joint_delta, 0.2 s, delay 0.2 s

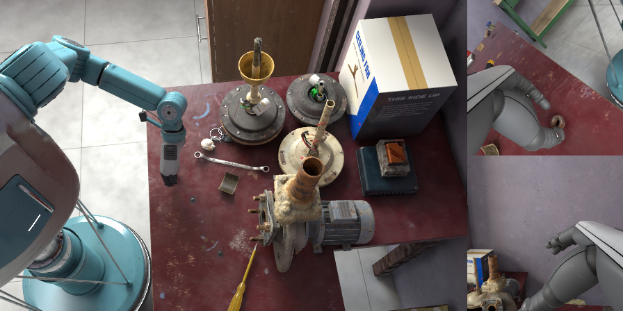R joints 59 46 -26 119 -86 57 -142, 425 -83 556, -12 79 -60, 81 43 40, 96, tips 15 -12 123, 21 106 124, 4 106 125. L joints -37 24 26 105 74 -66 -84, 184 375 26, 0 0 -100, -60 80 0, 20, tips 15 -22 124, 15 -72 125, 6 -44 74. Torso joints 397. Camera 633 92 1256, -26 32 -91, 78 63 0

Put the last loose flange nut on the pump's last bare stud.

L510497491477498509484499t501500500i500500500m500501500
